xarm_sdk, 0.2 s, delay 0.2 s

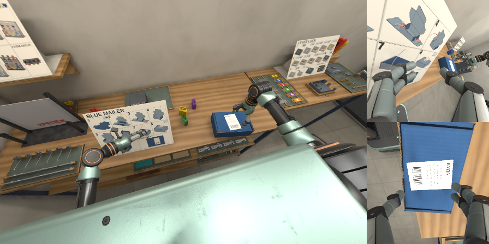R 427 -462 133, 0 0 -100, 100 -7 0, 95, tips 0 -56 146, 12 56 147, -12 55 146. L 444 111 192, 49 -77 -41, -35 -61 71, 47, tips 0 33 146, 12 -31 147, -12 -31 147. Base. Camera 118 -19 770, 50 -13 -86, -26 -97 0
right.set_servo_cartesian([426.8, -462.2, 133.2, 179.8, -0.1, 85.9])
right.set_gripper_position(639)
right.move_thumb(0.0, -56.4, 145.6)
right.move_index(11.5, 55.6, 146.7)
right.move_middle(-11.5, 55.4, 146.5)
left.set_servo_cartesian([443.7, 110.5, 192.3, 120.2, -34.6, 14.4])
left.set_gripper_position(317)
left.move_thumb(0.0, 32.7, 145.5)
left.move_index(11.5, -31.4, 146.8)
left.move_middle(-11.5, -31.4, 146.7)
base.move(0.0, 0.0, 0.0)

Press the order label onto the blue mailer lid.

right.set_servo_cartesian([390.0, -440.2, 180.9, 181.9, 0.6, 85.9])
right.set_gripper_position(715)
right.move_thumb(0.0, -63.1, 145.6)
right.move_index(11.5, 62.2, 146.8)
right.move_middle(-11.5, 62.1, 146.5)
left.set_servo_cartesian([443.5, 110.6, 192.1, 120.2, -34.6, 14.4])
left.set_gripper_position(351)
left.move_thumb(0.0, 35.3, 145.6)
left.move_index(11.5, -34.2, 146.8)
left.move_middle(-11.5, -34.2, 146.7)
base.move(-0.1, 0.1, 0.0)
